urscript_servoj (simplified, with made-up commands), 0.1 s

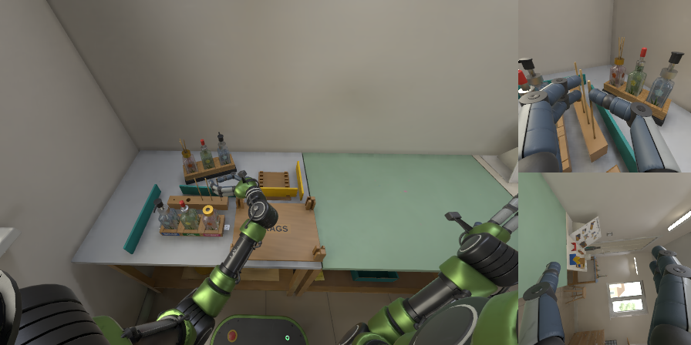R joints 53 0 141 1 -88 0, 393 -625 288, 61 -79 4, -2 3 100, 126, tips 0 -75 146, 12 74 147, -12 74 147. L joints -33 6 105 -69 -61 152, 587 161 176, 46 88 -10, 88 -47 -7, 12, tips 0 -12 133, 12 -41 147, -12 -41 147. Torso joints 506. Base. Camera 111 1 749, 66 2 -75, 3 -100 0
right: servoj([0.9179, -0.0076, 2.4545, 0.0090, -1.5356, -0.0037])
right: rq_move(0)
right: set_thumb([0.000, -0.075, 0.146])
right: set_index([0.012, 0.074, 0.147])
right: set_middle([-0.012, 0.074, 0.147])
left: servoj([-0.5798, 0.0965, 1.8384, -1.2016, -1.0665, 2.6590])
left: rq_move(230)
left: set_thumb([0.000, -0.012, 0.133])
left: set_index([0.012, -0.041, 0.147])
left: set_middle([-0.012, -0.041, 0.147])
set_torso([0.506])
set_base([0.000, 0.000, 0.0000])

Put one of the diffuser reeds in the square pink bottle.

left: servoj([-0.5791, 0.0956, 1.8392, -1.2009, -1.0651, 2.6587])
left: rq_move(240)
left: set_index([0.012, -0.034, 0.147])
left: set_middle([-0.012, -0.034, 0.147])
set_base([0.000, 0.000, -0.0002])
